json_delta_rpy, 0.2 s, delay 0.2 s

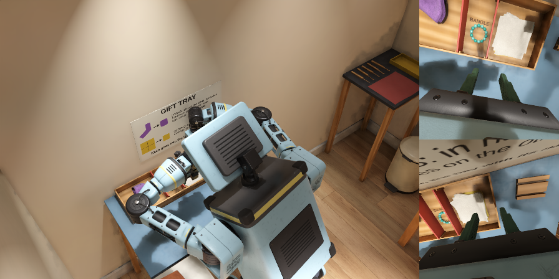R 593 -142 144, -1 1 -100, -16 -99 -1, 47. L 469 28 144, 23 -4 -97, -18 -98 0, 46. Base. Camera -432 709 1623, 50 -46 -73, -69 -72 -3

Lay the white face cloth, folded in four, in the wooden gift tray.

{"right": {"position": {"x": -4.5, "y": -2.9, "z": 10.6}, "grip": 0.45}, "left": {"position": {"x": -10.0, "y": 29.2, "z": 11.1}, "rotation": {"roll": 0.1, "pitch": 1.7, "yaw": -0.2}, "grip": 0.46}}
